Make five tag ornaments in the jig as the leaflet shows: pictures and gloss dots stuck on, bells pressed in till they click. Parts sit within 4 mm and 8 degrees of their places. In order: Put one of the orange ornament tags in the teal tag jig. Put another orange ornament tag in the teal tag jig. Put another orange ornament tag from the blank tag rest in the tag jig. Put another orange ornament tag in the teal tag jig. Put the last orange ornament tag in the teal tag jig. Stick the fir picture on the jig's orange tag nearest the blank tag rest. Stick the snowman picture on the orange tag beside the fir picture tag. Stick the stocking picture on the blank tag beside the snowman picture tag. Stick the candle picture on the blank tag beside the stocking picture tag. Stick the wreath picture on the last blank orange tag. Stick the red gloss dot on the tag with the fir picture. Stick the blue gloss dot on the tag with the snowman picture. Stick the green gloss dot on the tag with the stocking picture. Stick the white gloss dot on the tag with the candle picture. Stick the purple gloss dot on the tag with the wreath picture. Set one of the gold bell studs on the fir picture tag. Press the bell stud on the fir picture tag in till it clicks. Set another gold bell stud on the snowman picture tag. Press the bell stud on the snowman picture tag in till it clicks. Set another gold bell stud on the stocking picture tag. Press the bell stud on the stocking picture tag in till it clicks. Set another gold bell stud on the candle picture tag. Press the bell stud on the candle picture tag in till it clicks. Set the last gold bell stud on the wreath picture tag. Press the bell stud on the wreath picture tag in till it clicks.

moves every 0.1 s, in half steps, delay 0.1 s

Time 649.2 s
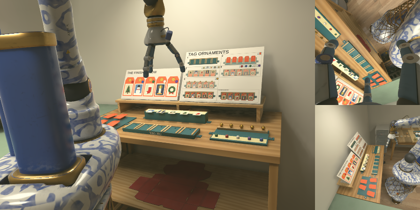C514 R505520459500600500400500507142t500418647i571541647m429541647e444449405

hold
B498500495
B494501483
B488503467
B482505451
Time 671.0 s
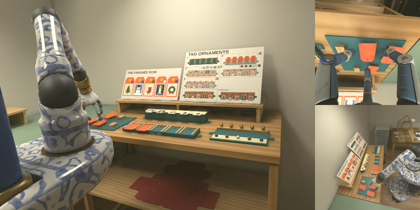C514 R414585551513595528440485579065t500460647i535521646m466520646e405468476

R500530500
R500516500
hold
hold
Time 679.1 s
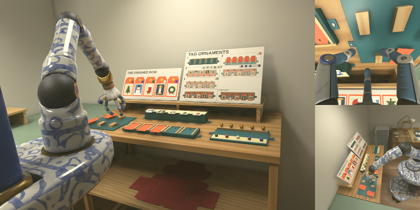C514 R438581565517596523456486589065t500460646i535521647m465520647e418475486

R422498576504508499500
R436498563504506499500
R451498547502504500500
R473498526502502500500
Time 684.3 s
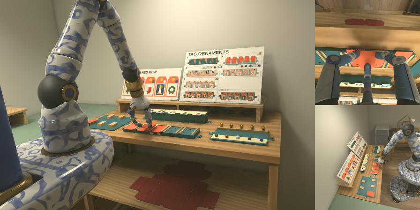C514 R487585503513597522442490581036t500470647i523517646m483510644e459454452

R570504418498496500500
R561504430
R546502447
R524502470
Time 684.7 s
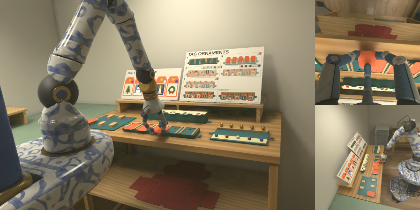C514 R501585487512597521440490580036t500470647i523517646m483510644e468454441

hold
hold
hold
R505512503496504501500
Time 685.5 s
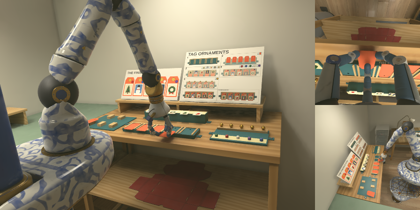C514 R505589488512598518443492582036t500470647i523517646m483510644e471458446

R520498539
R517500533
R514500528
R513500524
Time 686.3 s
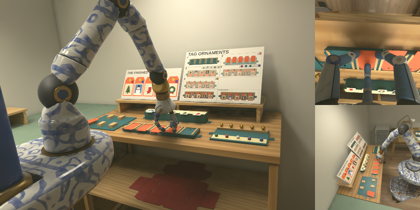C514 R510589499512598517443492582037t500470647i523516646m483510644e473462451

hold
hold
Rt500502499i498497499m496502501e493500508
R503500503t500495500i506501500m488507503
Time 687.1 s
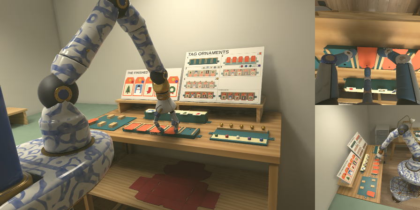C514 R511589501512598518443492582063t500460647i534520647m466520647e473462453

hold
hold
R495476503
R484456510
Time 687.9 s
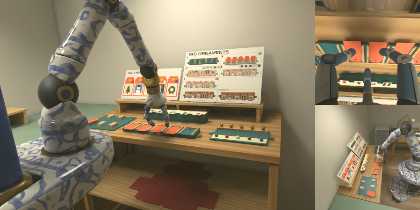C514 R496583509513597518445492583066t500459647i535521647m465520647e461457456

R399498552504504499500
R399498554
R399498554502502500500
R399498554502504500500
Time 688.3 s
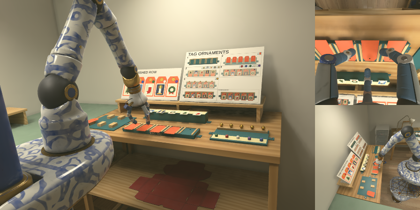C514 R474582520514597520447491584066t500459647i535521647m465520647e446456463

R399498554504504501500
R399498552504502501500
R399498552504502499500
R399498552502504500500
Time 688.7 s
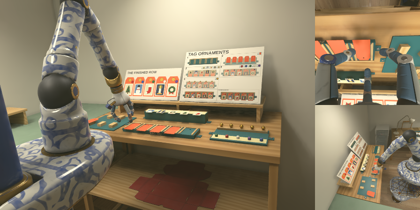C514 R452582532515596522449489586066t500459647i535521647m465520647e431458469

R401498554502504500500
R403498553504502499500
R399498554504502499500
R397498553504502501500
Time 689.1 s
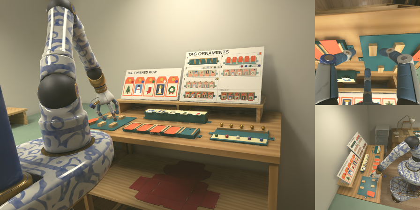C514 R431582544516596523452488587066t500459647i535521647m465520647e418462473

R399498552504504501500
R401496554504504499500
R399496554504502499500
R403498551504502499500
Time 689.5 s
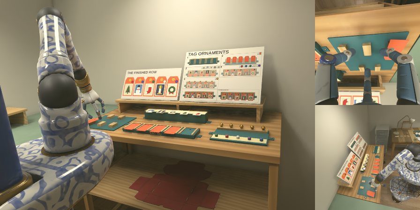C514 R409581555517595524454486588066t500459647i535521647m465520647e406469477

R417498542
R438498534502502502500
R467500519
hold
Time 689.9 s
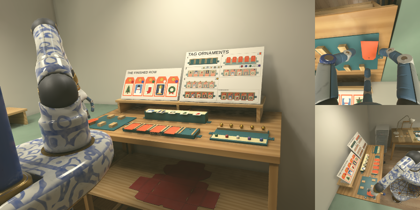C514 R395581562518595525455485588066t500459647i535521647m465520647e399476481

hold
hold
hold
R502520498e488510503
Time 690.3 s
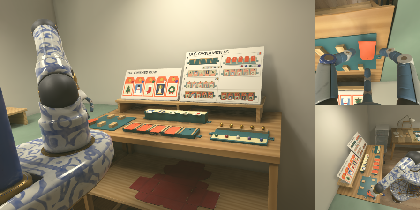C514 R395581562517595525455485588066t500459647i535521647m465520647e399476480

R502540498
R500542498
R500532498
R500516498502498500500
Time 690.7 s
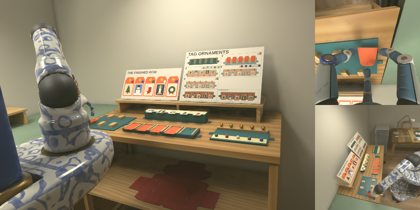C514 R396589562517595525455485588066t500459647i535521647m465520647e397480482

R500506500
R500500500500500500500
hold
hold
Rt500503500i497498500m503498500
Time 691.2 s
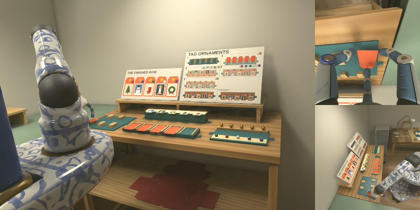C514 R395590562517595526455485588066t500459647i535521647m465520647e397480482

Rt500508500i493496500m507496500
Rt500512500i489494500m511494500
Rt500506500i496497500m504497500
Rt500504499i494496498m506496498
Rt500507498i491494497m509495497
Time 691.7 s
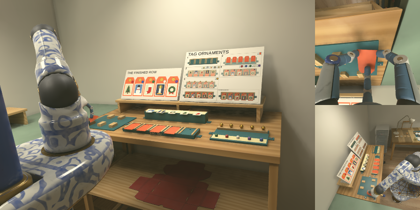C514 R395590562517595526455485588047t500469647i527516647m473515647e397480482

hold
hold
hold
hold
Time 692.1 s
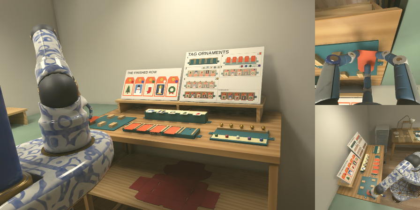C514 R395590562517595526455485588038t500470646i524517646m481511644e397480482

hold
R500494500
R504478499
R512466491
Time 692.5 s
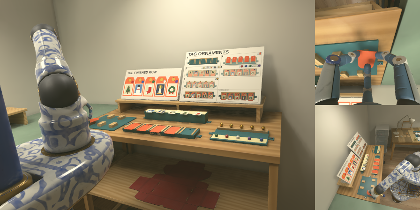C514 R396588562517595526455485588037t500470646i523517646m482511644e397479482

R541474471500498500500
R570488452498496500500
R586496443496496501500
R591498438
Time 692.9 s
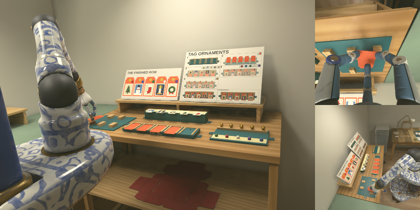C514 R408584553516595525453485587037t500470646i523517646m482511644e404470477

R593500435498496500500
R594500435498496498500
R593500437496496499500
R591500438
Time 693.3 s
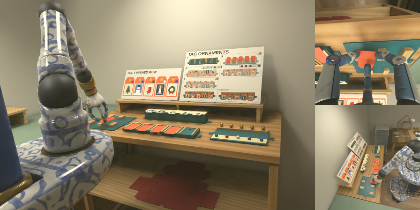C514 R428584540516596525450486586037t500470646i523517646m482511644e415461472

R593500435496496501500
R593500435
R591500438498496500500
R591500438498496498500
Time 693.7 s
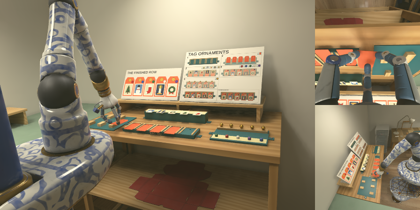C514 R448584526515596524448487584037t500470646i523517646m482511644e429456467

R591500438496496499500
R591500438496496501500
R593500435
R591500436498498500500
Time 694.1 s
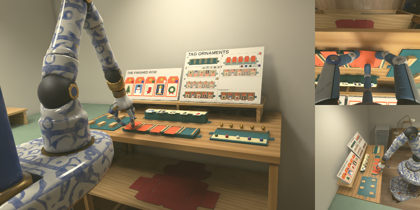C514 R468585512514596523445488583037t500470646i523517646m482511644e444453460

R591500438496496499500
R593500437496496499500
R593500437498496500500
R593500435498496500500
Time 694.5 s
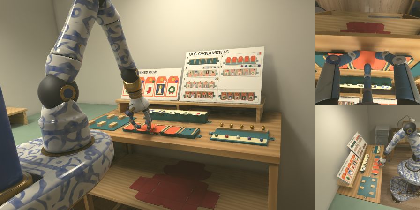C514 R487585499513597522442490581037t500470646i523517646m482511644e459453450

R594500435
R593500437498498498500
R593502435
R589504438498498500500
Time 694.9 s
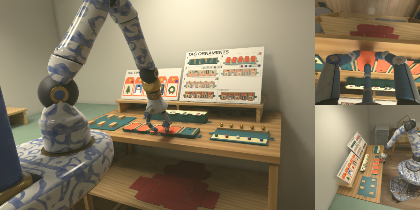C514 R507585485513597521441491580037t500470646i523517646m482511644e472455437

R577504447
R557502461
R530500479
R509500492
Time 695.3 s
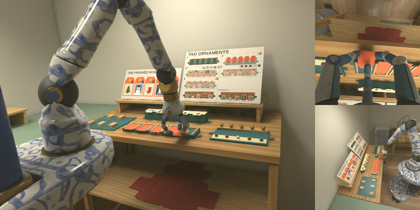C514 R519585476512597520440491580037t500470646i523517646m482511644e479458429

hold
hold
R501514506
R504526511502500500500
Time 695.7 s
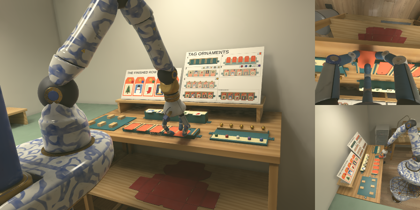C514 R519586477513597520440491580037t500470646i523517646m482511644e479459430

R511520524
R517506533
R520500539
R519500539
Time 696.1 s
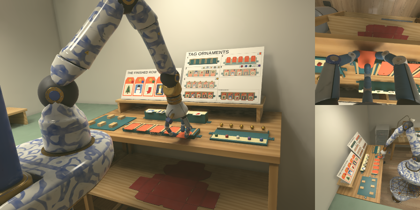C514 R523589483513597521440490580037t500470646i523517646m482511644e483462434

R517500533
R514500528
R511500524
R511498522
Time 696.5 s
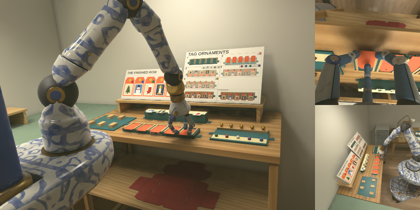C514 R526589489512597521440490580037t500470646i523517646m482511644e485465437

R507500513
R503500503
hold
hold
R503500503500498500500t500505498i495495498
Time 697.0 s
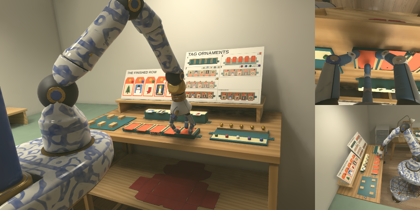C514 R527589491512597521440490580037t500470646i524516646m482511644e485466438

R503500505t500502499i499497499m496502501
R503500505t500495500i506501500m489506502
R503500505t500490500i510504500m484509502
R503500503t500490501i510506501
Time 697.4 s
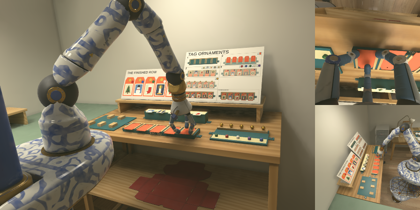C514 R527589492512597521440490579046t500468646i527516646m476514645e485466438

R500498502t500494500
Rt500498500i505503500
R500500502i501501500
hold
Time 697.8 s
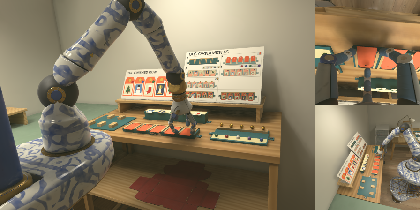C514 R527589492512597521440490579065t500460647i536521647m466520646e486466438

Ri499499500
R500496500t500503500i498498500m502499501
R500476500t500505500i496497500m504498501
R500456508t500505500i495498500
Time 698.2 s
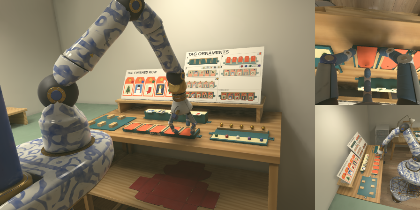C514 R527588492512597521440490579063t500461647i535520647m466520647e485465438

R502456540t500505500i495498500m504497500
R506468574t500505499i494496498m507496498
R508478596t500518494i477487491m524486490
R508484603t500504499i494496498m506496498
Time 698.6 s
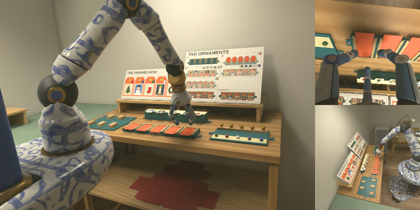C514 R528580503512597521440490579047t500468646i527516646m473515646e483466443

R508486605502502500500t500495502i505503502m494504502
R508490603506506499500
R508490605508508498500
R507492599508508498500
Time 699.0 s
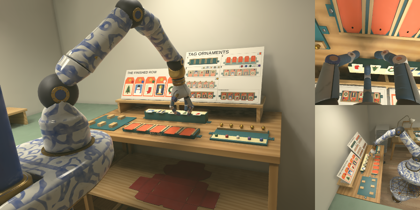C514 R530578525512597522442489581047t500468647i527515646m474516646e484474456

R506494585506506499500
R505494562506504499500
R503496532
hold
